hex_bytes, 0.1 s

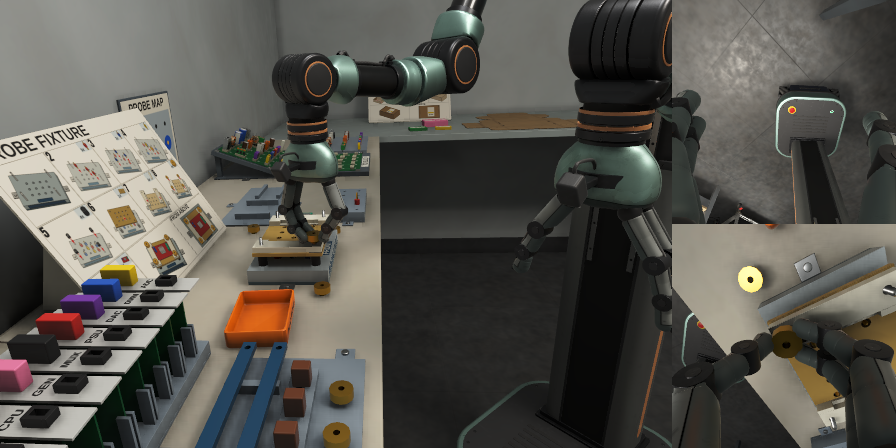R -47 266 686, 0 100 0, -88 0 47, 14, tips 0 -16 144, 12 15 146, -12 15 146. L 249 234 424, 0 100 0, -61 0 79, 126, tips 0 75 145, 12 -74 147, -12 -74 147. Base. Camera 348, -2 35 94, 100 5 0

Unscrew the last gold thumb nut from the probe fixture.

7FD7FD8058017FD54BFF9800800800800800800800800800800800800800800800000800800800800800800800800800800800800
